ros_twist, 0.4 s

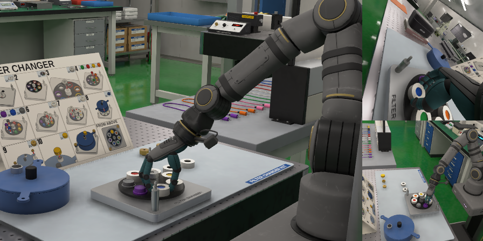R 433 52 59, 1 -1 -100, 73 69 0, 29, tips 14 17 104, 20 59 105, 5 58 104. Base. Camera -357 995 537, 60 -76 -26, -78 -63 4

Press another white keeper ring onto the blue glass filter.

twist: {linear: {x: 0.001, y: 0.001, z: 0.033}, angular: {x: 0.00, y: 0.00, z: 0.00}}
gripper: {position: 0.014}
thumb: {thumb_x: 0.000, thumb_y: 0.000, thumb_z: 0.000}
index: {index_x: 0.000, index_y: 0.000, index_z: 0.000}
middle: {middle_x: 0.000, middle_y: 0.000, middle_z: 0.000}
cmd_vel: {linear: {x: 0.000, y: 0.000}, angular: {z: 0.000}}
